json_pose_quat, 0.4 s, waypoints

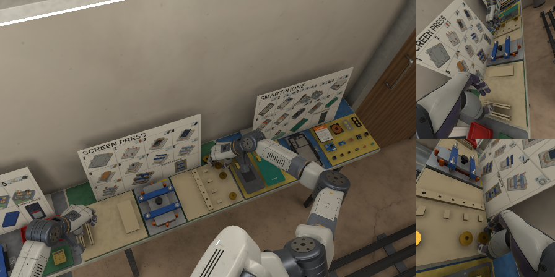R 572 -266 21, 0 0 -100, 50 87 0, 17, tips 15 25 125, 15 71 125, 6 43 74, -10 40 66, -21 39 60. L 479 265 119, 0 0 -100, -57 82 0, 26, tips 15 -26 124, 24 -68 125, 7 -67 125, -10 -41 66, -21 -39 59. Base. Camera -12 158 1404, 44 -27 -86, -40 -91 8
{"right": {"position": [0.572, -0.266, 0.021], "rotation": [0.000, 0.259, 0.966, -0.002], "gripper": 0.017, "thumb": [0.015, 0.025, 0.125], "index": [0.015, 0.071, 0.125], "middle": [0.006, 0.043, 0.074], "ring": [-0.010, 0.040, 0.066], "little": [-0.021, 0.039, 0.060]}, "left": {"position": [0.479, 0.265, 0.119], "rotation": [0.002, 0.301, -0.954, 0.000], "gripper": 0.026, "thumb": [0.015, -0.026, 0.124], "index": [0.024, -0.068, 0.125], "middle": [0.007, -0.067, 0.125], "ring": [-0.010, -0.041, 0.066], "little": [-0.021, -0.039, 0.059]}, "base": [0.000, 0.000, 0.000]}

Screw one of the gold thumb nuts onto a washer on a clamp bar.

{"right": {"gripper": 0.011, "thumb": [0.015, 0.030, 0.124], "index": [0.015, 0.066, 0.125], "ring": [-0.010, 0.040, 0.065]}, "left": {"position": [0.479, 0.265, 0.118], "ring": [-0.010, -0.041, 0.065]}}
